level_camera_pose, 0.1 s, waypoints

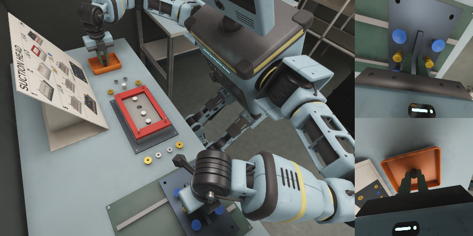R -309 557 751, 0 100 0, 87 0 50, 17. L 87 551 133, 0 100 -1, 86 0 50, 12. Base. Camera 589, 5 79 61, 100 -6 0
R423639438500600500587500550017 L522638283500600499586500550012 B500500500

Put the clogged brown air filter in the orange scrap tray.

R423639438500600501586500551034 L522638283500600500586500551000
